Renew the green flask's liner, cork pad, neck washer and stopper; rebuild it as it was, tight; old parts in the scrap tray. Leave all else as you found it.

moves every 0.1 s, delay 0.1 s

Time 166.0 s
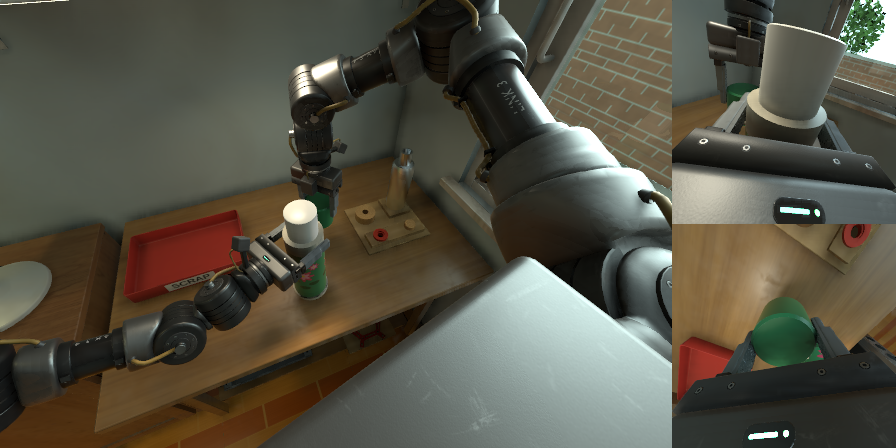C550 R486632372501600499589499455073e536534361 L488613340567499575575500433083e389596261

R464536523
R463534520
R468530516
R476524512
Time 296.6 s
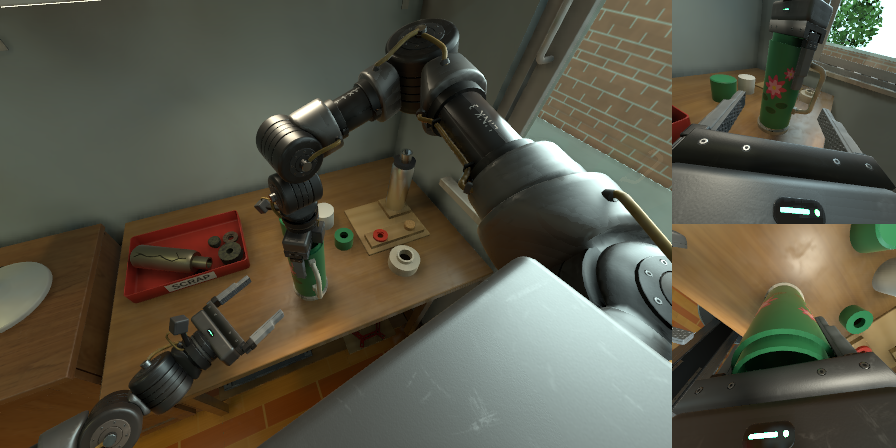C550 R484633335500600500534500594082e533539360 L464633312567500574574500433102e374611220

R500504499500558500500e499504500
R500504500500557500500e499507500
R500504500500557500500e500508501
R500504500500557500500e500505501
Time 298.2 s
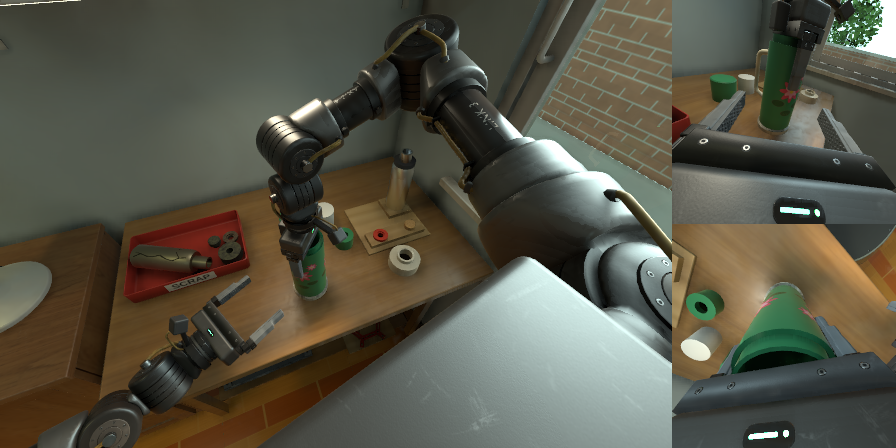C550 R484634335500600500455500411082e533540360 L464633312567500574574500433102e374611220

R499497500500479500500
R499497499500456500500e497493498
R500498499500446500500
R500498500500443500500
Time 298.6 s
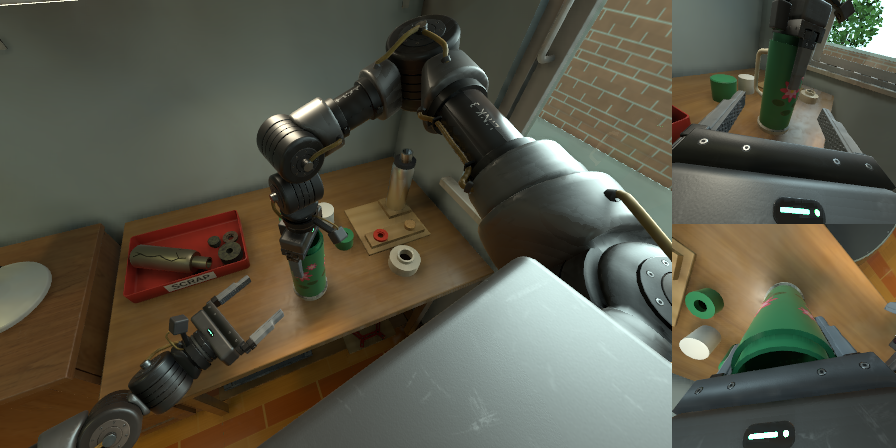C550 R484633335500600500491500400082e533538360 L464633312567500574574500433102e374611220

R500499501500443500500e497494498
R500499500500443500500
R500499500500443501500
R500498500501443501500e498493498
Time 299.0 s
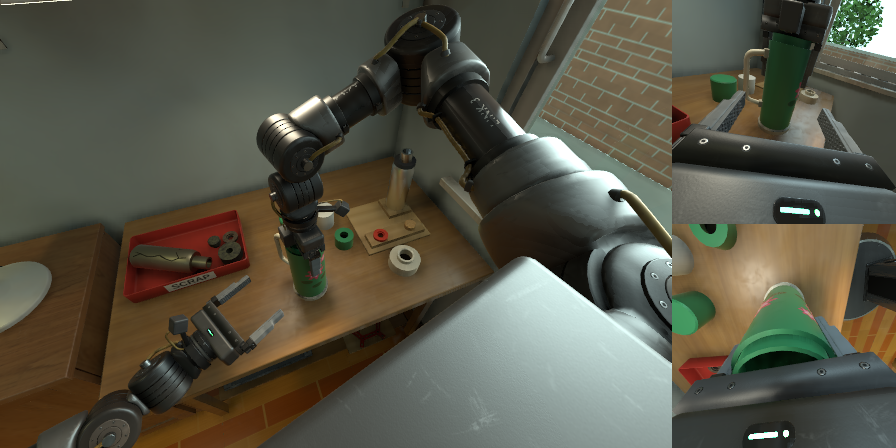C550 R484633335500600499566499425082e532536359 L464633312567500574574500433102e374611220

R500499500501443500500
R500499499500443500500e498499499
R500499499500442500500
R500499500500443500500
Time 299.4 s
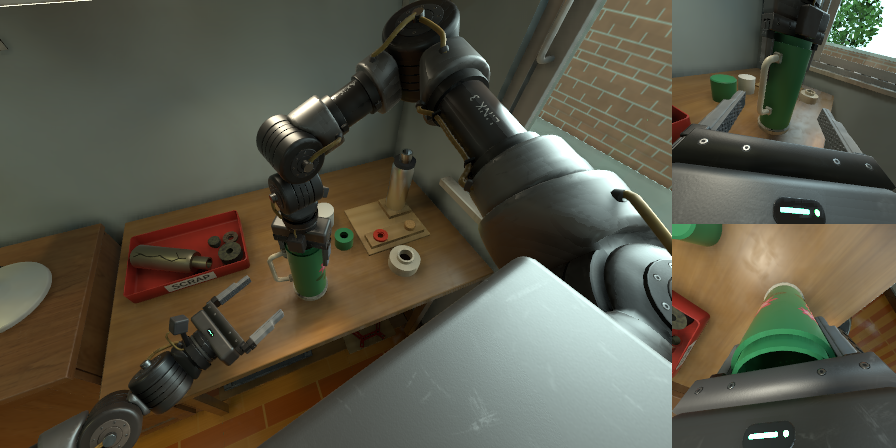C550 R484633335500600500600500499082e532535359 L464633312567500574574500433102e374611220

R500499500500443500500
R500499500500443500500e498494498
R500499500500443500500
R500498499500443500500
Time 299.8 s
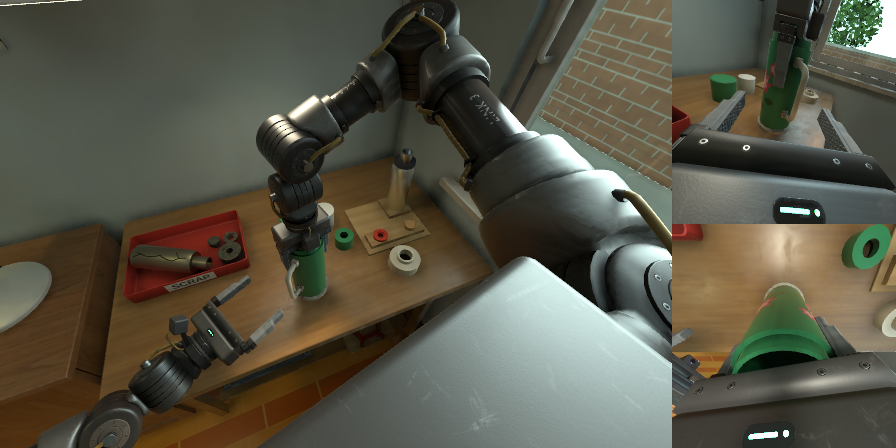C550 R484633335500600500568500573082e531533359 L464633312567500574574500433102e374611220

R500498499500443500500e498493498
R500499499500443500500
R500499499500443500500
R500499500500443500500e498493498
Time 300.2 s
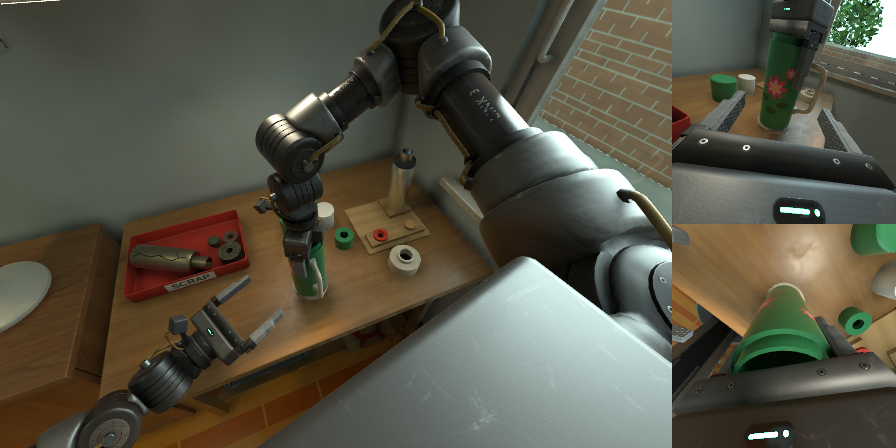C550 R484633335500600500491500600082e530531358 L464632312567500574574500433102e374611220

R501499500500444500500
R501499499500443500500
R500499499500443500500e498493498
R500499500500444500500
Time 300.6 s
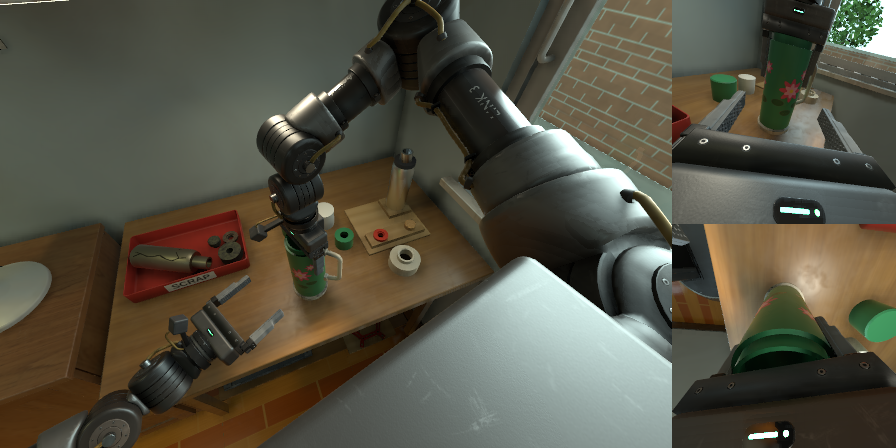C550 R484633334500600500421500561082e529529357 L464633312567500574574500433102e374611220

R500498500500444500500
R501499500500447500500
R500502500500466500500
R500504500500487500500
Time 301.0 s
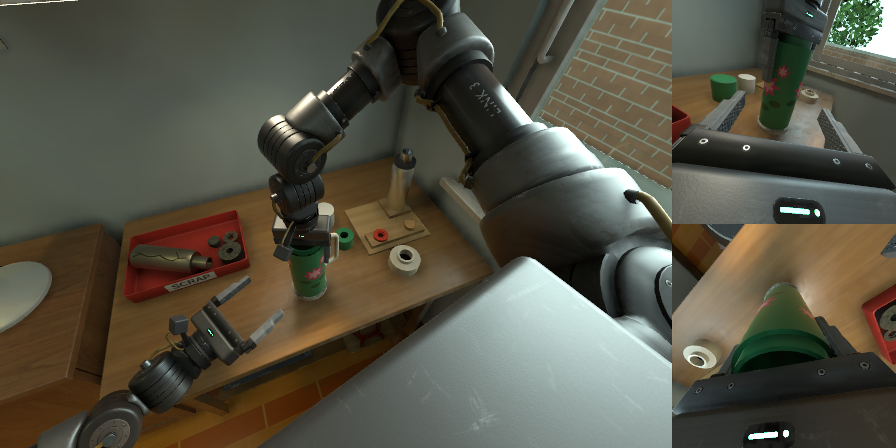C550 R484633335499600500401499489082e529528357 L464633312567500574574500433102e374611220

R500504500e497500499
hold
hold
hold
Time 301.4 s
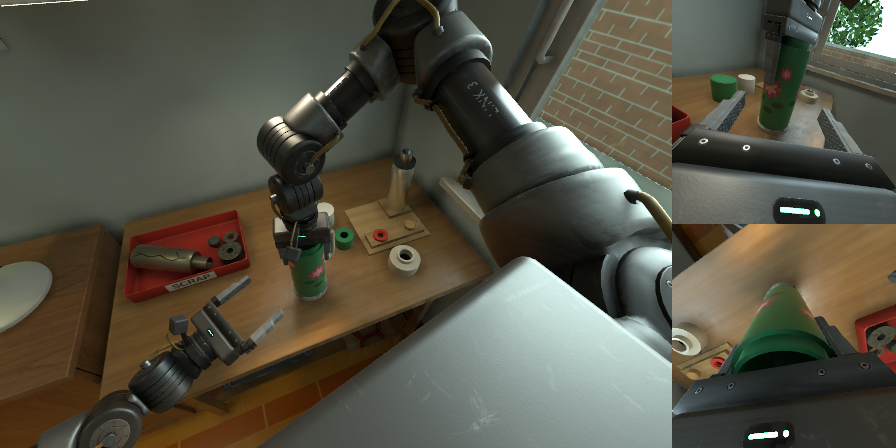C550 R484634335500600500401500484082e528527357 L464633312567500574574500433102e374611220

R501504500500523500500
R501504500500546500500
R501504500500558501500
R501504500500558500500e501508502
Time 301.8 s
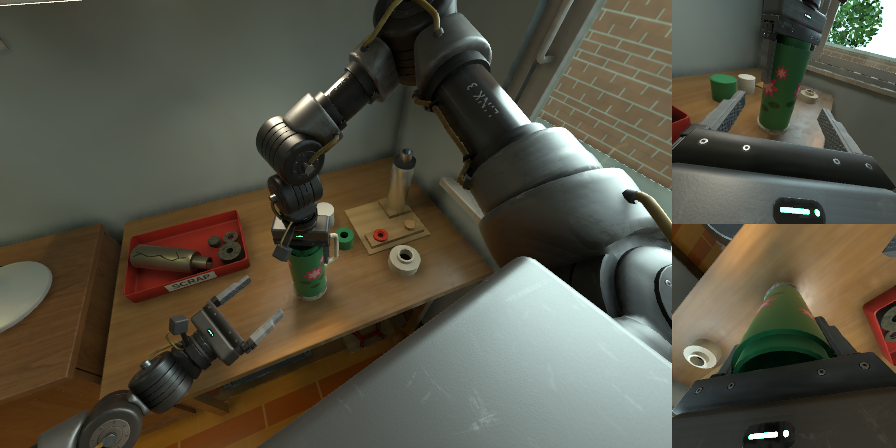C550 R484634335500600500403500525082e529529357 L464633312567500574574500433102e374611220

R501504500500558500500e501507502
R501504500500559500500e503508503
R501504500500559500500e503508503
R501504500500559500500e501509502
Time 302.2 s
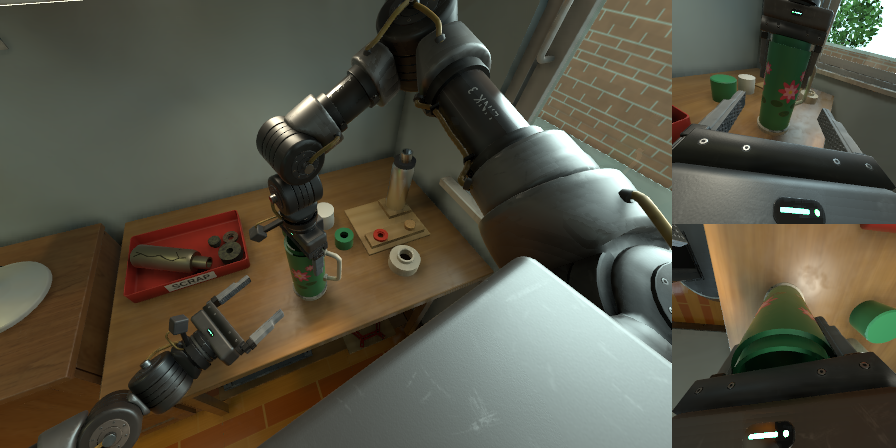C550 R484634335500600500452500588082e530531358 L464633312567500574574500433102e374611220

R501504500500559500500e503509503
R501504500500558500500e502508502
R501504500500559500500e502508502
R501504500500559500500e500509501
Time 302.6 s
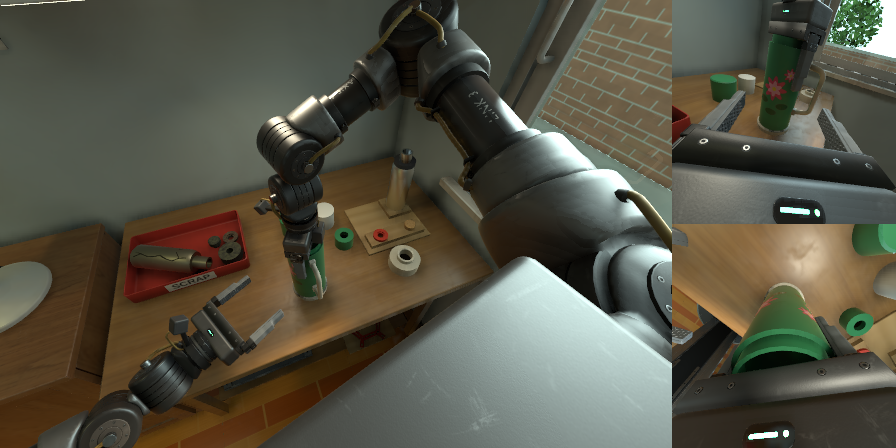C550 R484634335500600500533500594082e531533359 L464633312567500574574500433102e374611220

R501504500500558500500e501510502
R501504500500559500500e502508502
R501504500500559500500
R501504500500558500500
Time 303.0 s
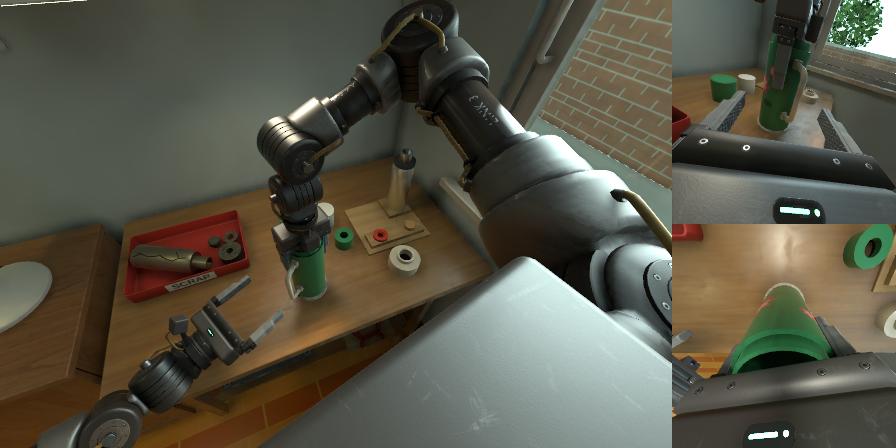C550 R484634335500600500592500539082e531535359 L464633312567500574574500433102e374611220

R501504500500558500500
R501504500500558500500e500508501
R501504500500559500500e502506502
R501504500500559500500e502507502
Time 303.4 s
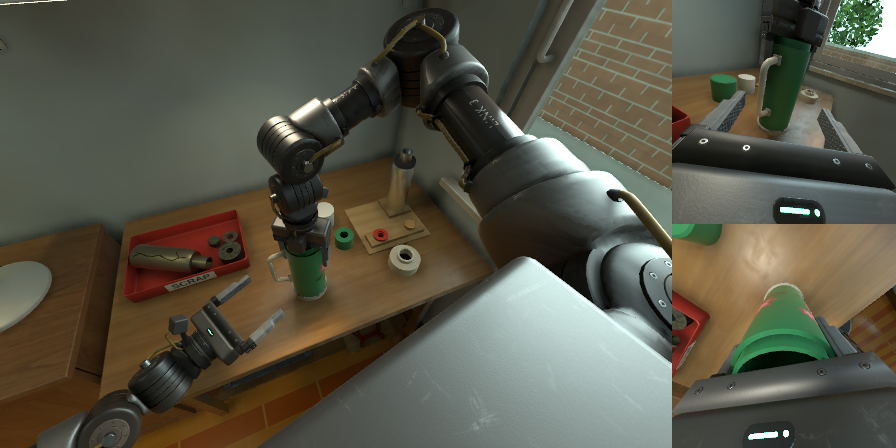C550 R484634335500600500591500458082e532538360 L464633312567500574574500433102e374611220

R501504500500558500500e502508502
R501504500500558500500e502508502
R501504500500558500500e501508501
R501504500500558500500e501508501
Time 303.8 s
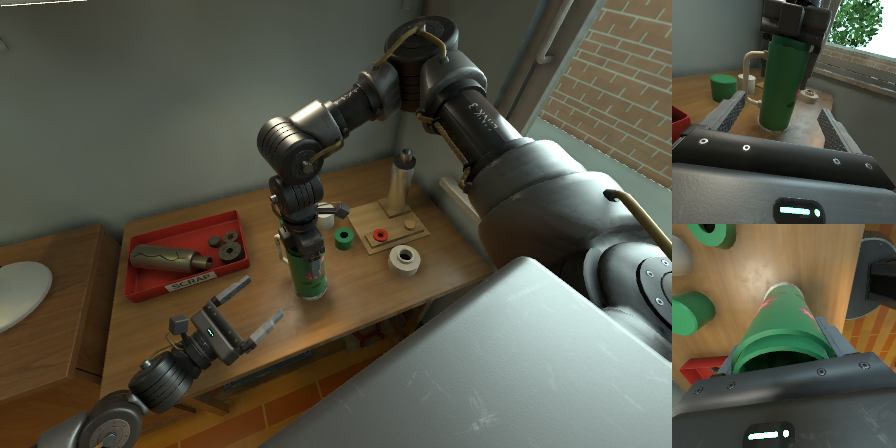C550 R484634335500600500531500405082e533540360 L464633312567500574574500433102e374611220

R501504500500559500500e501507501
R501503500500555500500e501502501
R501500500500536500500e500495500
R501498500500510500500e498490498
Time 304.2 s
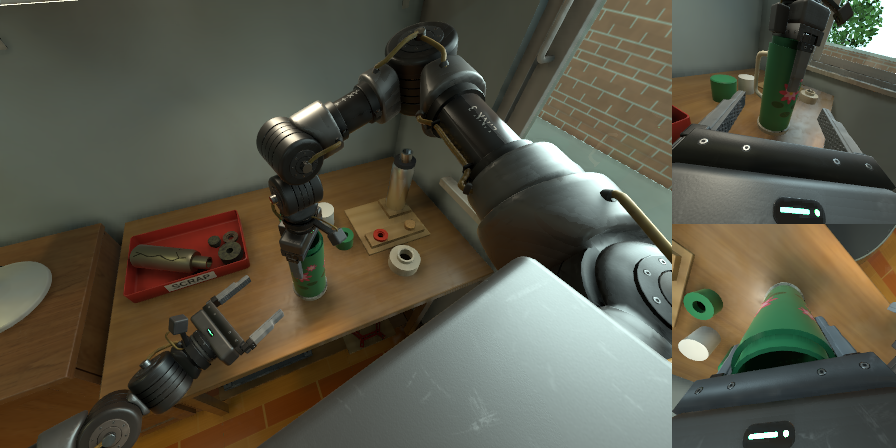C550 R484634335500600500455500411082e533540360 L464633312567500574574500433102e374611220

R501497500500481500500
R500497500500459500500
R500498500500448500500e499493499
R500499500500446500500
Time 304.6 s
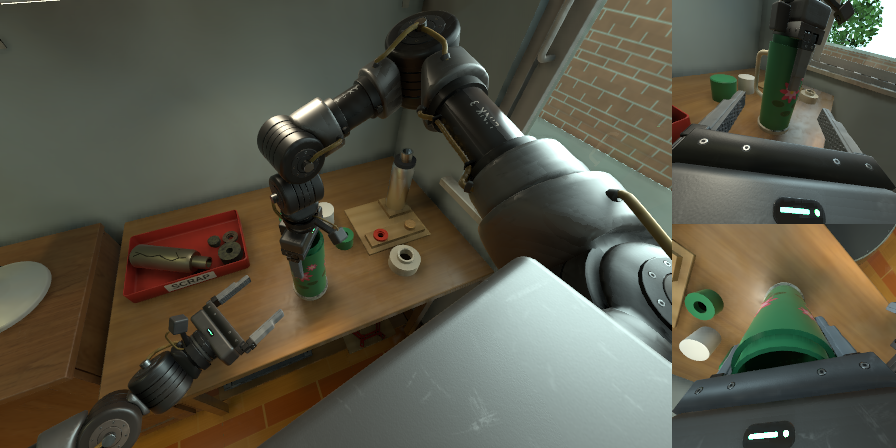C550 R484633335500600500488500401082e532537360 L464632312567500574574500433102e374611220

R500499500500445500500
R499499500500445500500e497493498
R499498500500446500500e500498500
R500498500501446501500
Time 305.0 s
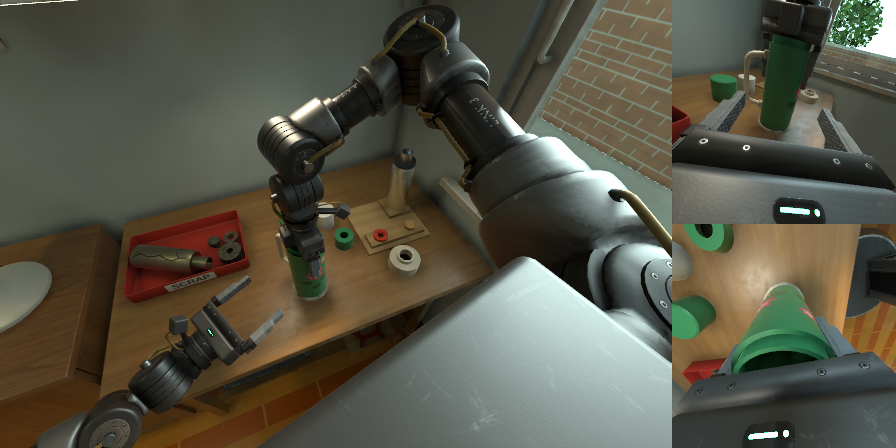C550 R484634335500600500563500422082e532536359 L464633312567500574574500433102e374611220

R500499500500445501500
R500499500500445500500e497494498
R500499499500445500500
R500499499501446500500
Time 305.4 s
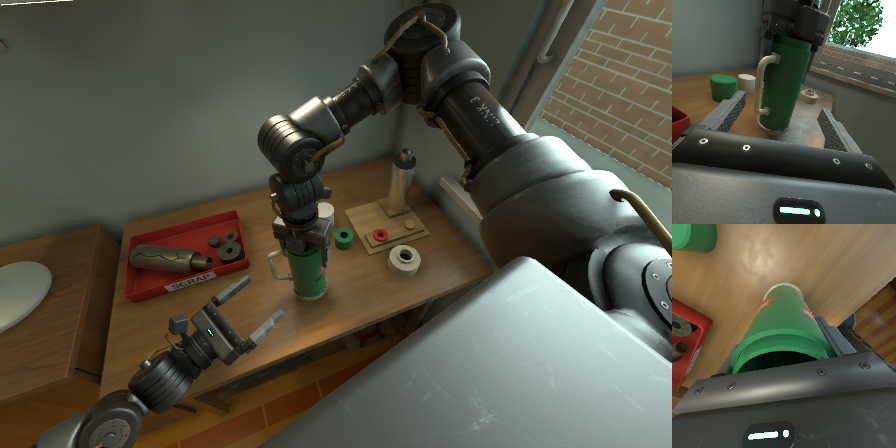C550 R484634335500600500600500491082e531535359 L464633312567500574574500433102e374611220

R500499500500446500500e496493497
R500499500500446500500
R500498500500445500500
R500499499500448500500
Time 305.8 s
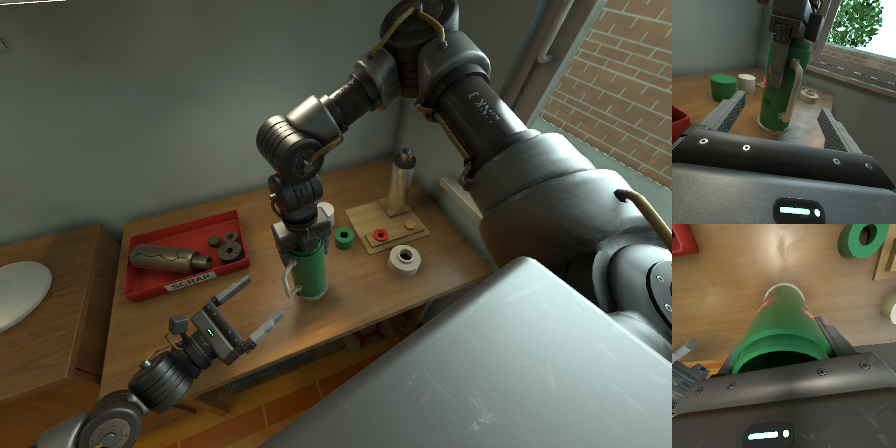C550 R484633335500600500577500564082e530532358 L464633312567500574574500433102e374611220

R500502499500467500500
R500505500500491500500
R500504500500520500500e500503501
R500504500500542500500e500505501
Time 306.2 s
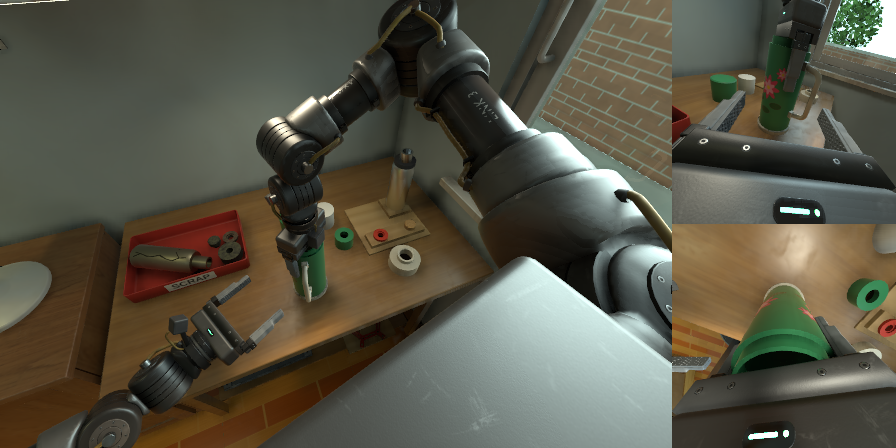C550 R484634335500600500550500586082e530533359 L464633312567500574574500433102e374611220

R500504500500552500500e500506501
R500504500500554500500e500508501
R500504500500555500500e501509502
R500504500500555500500e503509503
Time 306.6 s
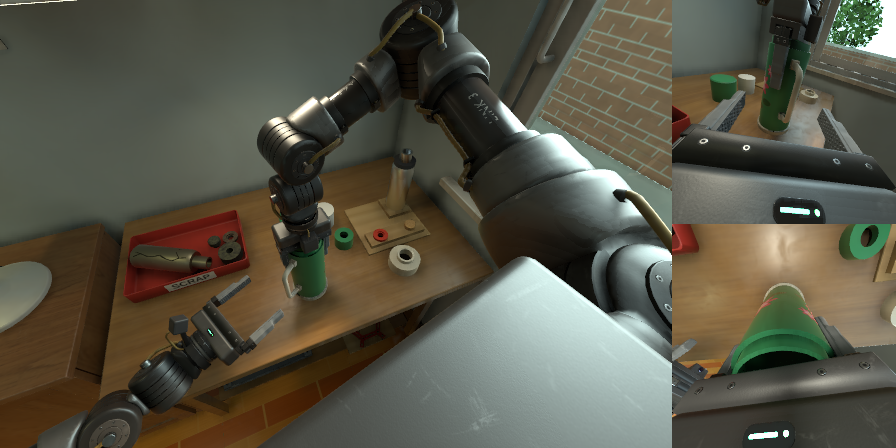C550 R484634335500600500595500531082e531534359 L464633312567500574574500433102e374611220

R500507500500556500500e501511502
R500510500500558500500e500513502
R500513500500558500500e501516503
R500516500500557500500e500517503
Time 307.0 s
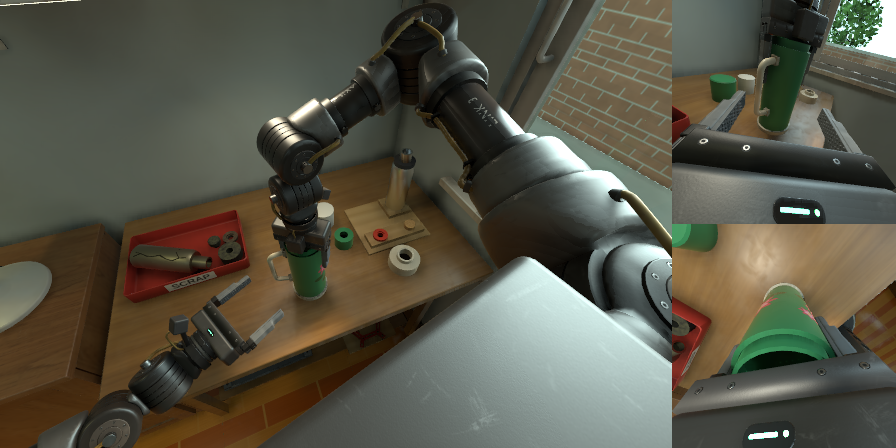C550 R484635336500600500588500453082e531538360 L464633312567500574574501433102e374611220

R500517500500549500500e499516502
R500517500500540500500e501514503
R500517500500531501500e499510501
R500516500500523501500e499508501
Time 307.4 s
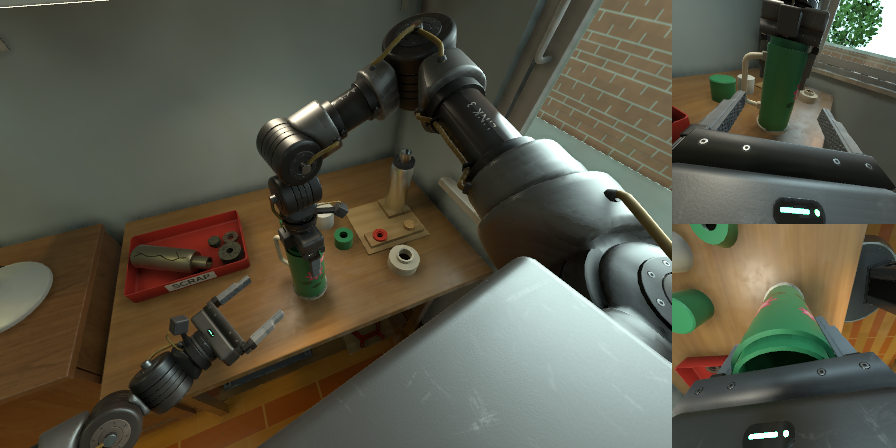C550 R484635336500600500542500409082e532539361 L464633313567500574574501433102e374611221

R500516500500519500500e498510501
R500516500500518500500e498513501
R500516500500518500500e499512502
R500516500500518500500e499512502
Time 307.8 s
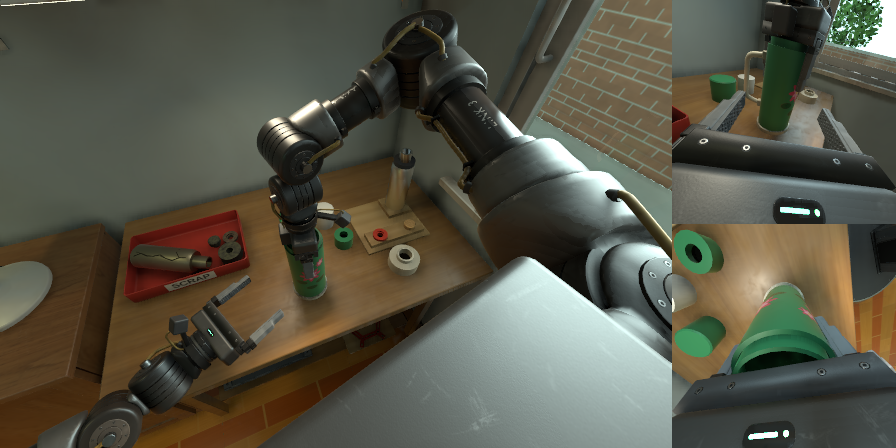C550 R484634336500600500518500402082e532538361 L464632313567500574574501433102e374611221

R500516500500515500500e499512502
R500516500500510500500e498512501
R500516500500508500500e498511501
R501516500500508500500e498511501
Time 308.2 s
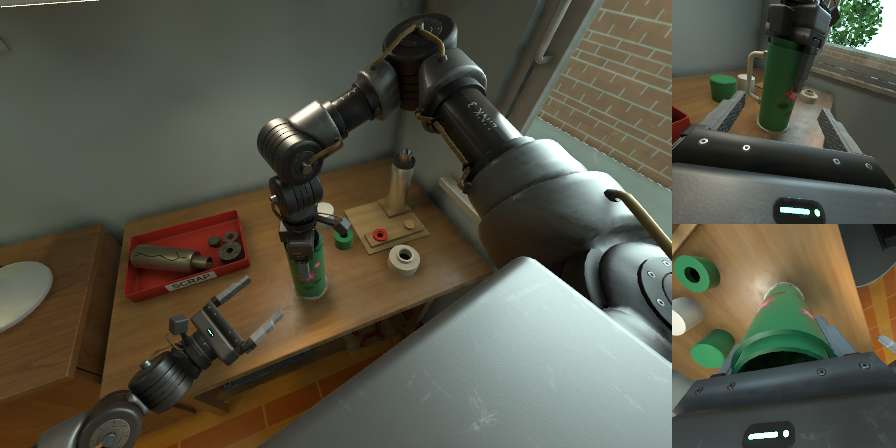C550 R484634336500600500503500400082e532538361 L464632313567500574574501433102e374611221

R499501502500499500500 L499501502
hold
hold
hold
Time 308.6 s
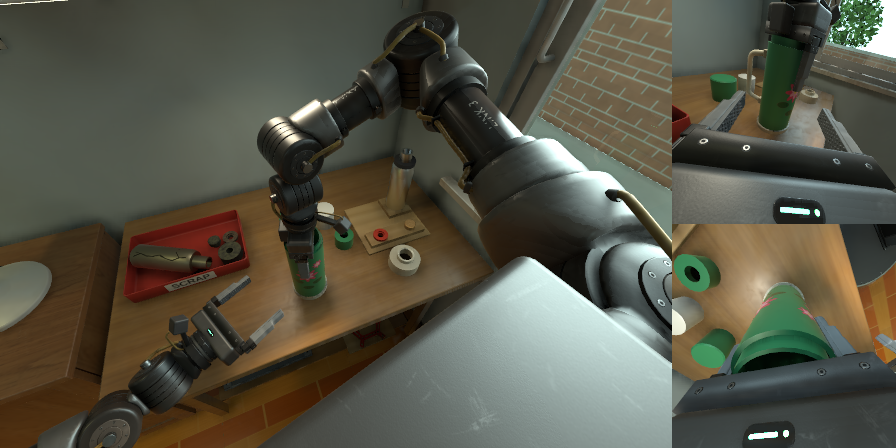C550 R484634335500600500503500400082e532538360 L464633312567500574574500433102e374611219

hold
hold
R500501500499501499516
hold
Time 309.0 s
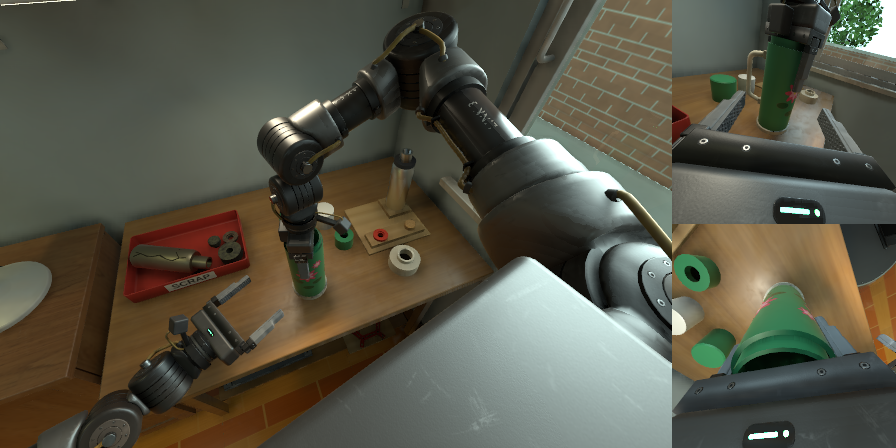C550 R484634335500600500503500400082e532538360 L464633312567500574574500433102e374611220

R500501500500500500500
R500501500
R500500500
R500491500
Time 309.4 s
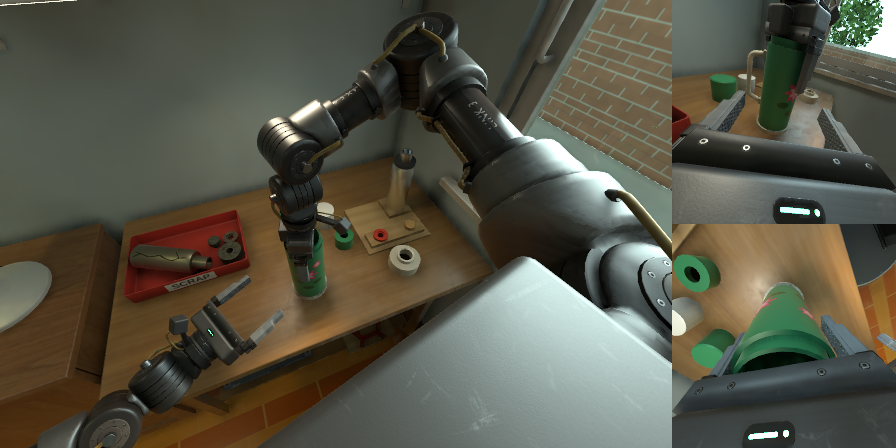C550 R484635335500600500503500400098e532538360 L464633312567500574574500433102e374611220

R500480500
R500466499
R501457499e509465494
R501457501500499500500e507459490
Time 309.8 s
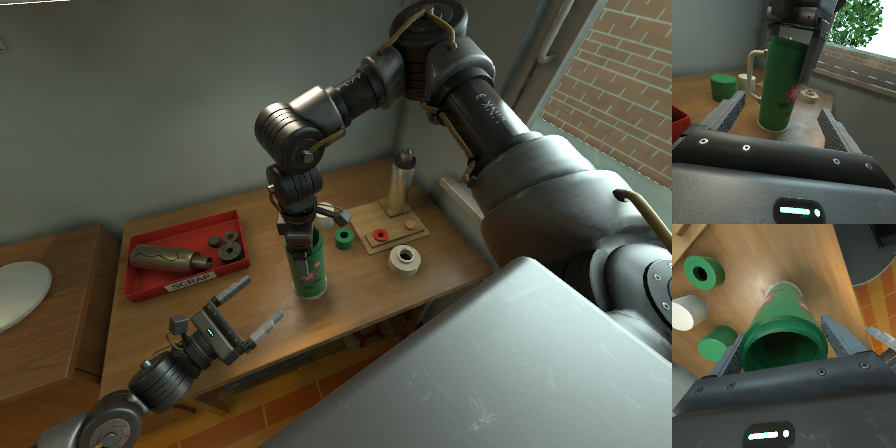C550 R484624335500600500503500400098e535529358 L464633312567500574574500433102e374611220

R502464502500498499500e508463490
R507473506500494499500e512475493
R512481512500490500500e519485497
R521487523500488500500
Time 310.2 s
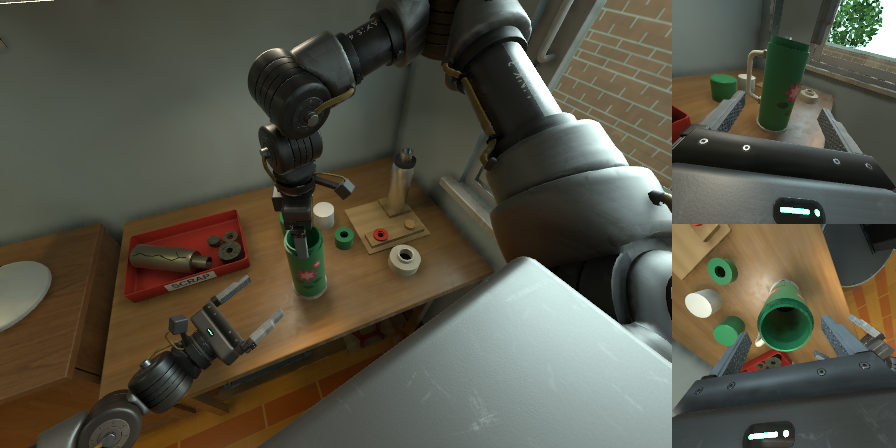C550 R486610337500600500509500400098e541517356 L464632312567500574574500433102e374611220

R530491531500487500460
R536494537500488500460
R537496539500489500460
R538498540500489499460e539502499
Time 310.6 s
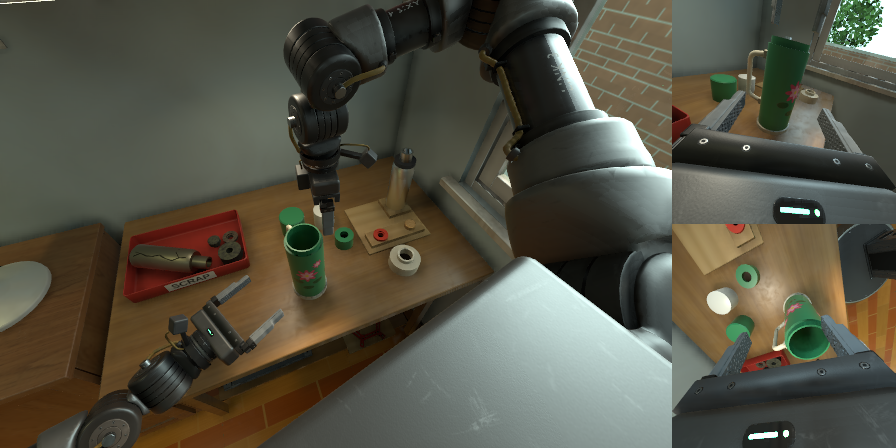C550 R498606350500600500526500404086e557517357 L464632312567500574574500433102e374611220

R538499540500489499474e537502497
R538499540500490500500e534503496
R538499540501490500500
R538500540501490500500
